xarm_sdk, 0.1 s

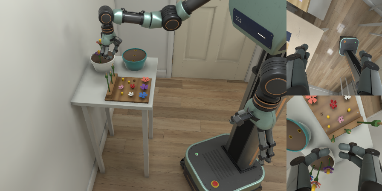R 598 -427 178, 0 0 -100, 80 61 0, 20, tips 0 -19 130, 12 18 131, -12 18 131. L 372 360 337, 0 0 -100, 0 -100 0, 126, tips 0 75 145, 12 -74 147, -12 -74 147. Base. Camera 794 662 931, -23 -68 -69, -94 34 -2
right.set_servo_cartesian([598.0, -426.9, 177.8, 179.8, -0.1, 127.2])
right.set_gripper_position(135)
right.move_thumb(0.0, -19.2, 129.5)
right.move_index(11.5, 17.9, 130.6)
right.move_middle(-11.5, 17.9, 130.6)
left.set_servo_cartesian([371.5, 360.0, 336.7, 179.9, 0.1, 0.0])
left.set_gripper_position(850)
left.move_thumb(0.0, 75.1, 145.4)
left.move_index(11.5, -74.1, 146.5)
left.move_middle(-11.5, -74.1, 146.5)
base.move(0.0, 0.0, 0.0)

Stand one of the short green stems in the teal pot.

right.set_servo_cartesian([591.6, -444.4, 156.9, 180.1, 0.2, 121.0])
right.set_gripper_position(138)
right.move_thumb(0.0, -19.2, 129.6)
right.move_index(11.5, 18.3, 130.7)
right.move_middle(-11.5, 18.3, 130.7)
left.set_servo_cartesian([371.5, 359.9, 336.7, 179.9, 0.0, 0.0])
base.move(-0.1, 0.0, 0.0)
